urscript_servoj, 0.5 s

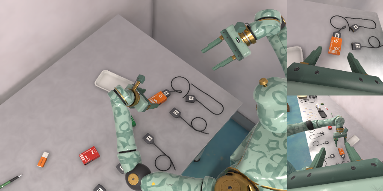R joints 110 36 -38 123 -117 99 -18, 454 -47 350, 39 74 -54, 92 -30 26, 60. L joints 85 30 -51 79 -115 108 -90, 604 93 70, -13 -64 -75, -98 18 1, 78. Torso joints 157. Camera 196 564 1215, 33 -35 -87, -73 -68 0
servoj([1.9134, 0.6210, -0.6680, 2.1553, -2.0403, 1.7310, -0.3217]) # right
rq_move(117) # right
servoj([1.4827, 0.5160, -0.8976, 1.3849, -2.0087, 1.8909, -1.5760]) # left
rq_move(74) # left
set_torso([0.157])

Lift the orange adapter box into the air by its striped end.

servoj([1.4095, 0.4926, -0.9111, 1.3937, -2.0248, 1.8109, -1.5581]) # left
